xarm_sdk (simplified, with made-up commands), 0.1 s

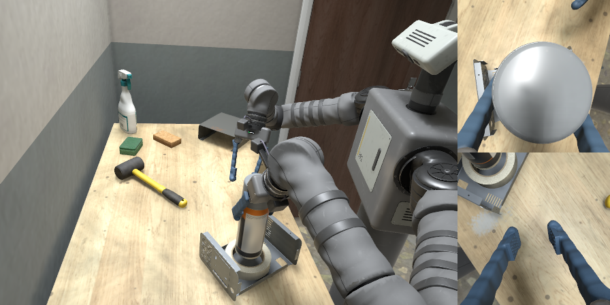R 435 -9 126, 10 44 -89, 98 -22 0, 40. L 399 184 170, 21 -47 -85, -91 -41 0, 69. Camera 433 797 669, 5 -87 -50, -99 -11 8
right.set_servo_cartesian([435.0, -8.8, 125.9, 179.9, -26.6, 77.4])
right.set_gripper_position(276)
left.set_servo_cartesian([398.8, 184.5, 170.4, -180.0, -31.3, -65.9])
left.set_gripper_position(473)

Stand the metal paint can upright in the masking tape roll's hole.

right.set_servo_cartesian([435.3, -8.6, 125.9, 179.9, -26.6, 77.4])
left.set_servo_cartesian([398.7, 185.5, 162.4, -179.9, -31.4, -65.9])
left.set_gripper_position(409)
